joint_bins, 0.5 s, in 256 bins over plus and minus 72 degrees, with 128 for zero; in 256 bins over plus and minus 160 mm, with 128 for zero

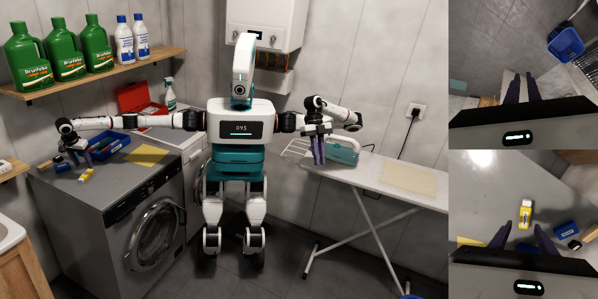R joints 123 100 -103 48 62 -112 135, 121 -783 80, -25 5 -97, -20 -98 0, 62. L joints 120 83 -71 143 102 -108 74, 324 333 246, 49 13 -86, -26 97 0, 18. Torso joints 327. Base. Camera 1406 -130 939, -86 4 -51, 2 100 3

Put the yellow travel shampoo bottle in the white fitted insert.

126 130 117 128 137 138 130 124 128 128 128 128 128 128 128 35 128 128 128 128
